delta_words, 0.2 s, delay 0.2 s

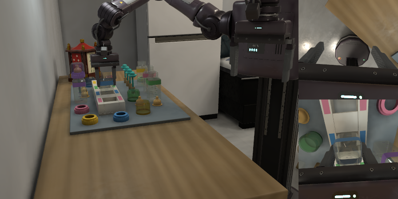R -187 286 1157, 0 100 0, -97 -1 -25, 54. L 254 154 669, 0 100 0, -77 0 63, 110. Base. Camera 384, -1 30 95, 100 3 0

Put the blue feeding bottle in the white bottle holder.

R down 1 away 1 tipaway 0 open 18 L right 0 B500500500
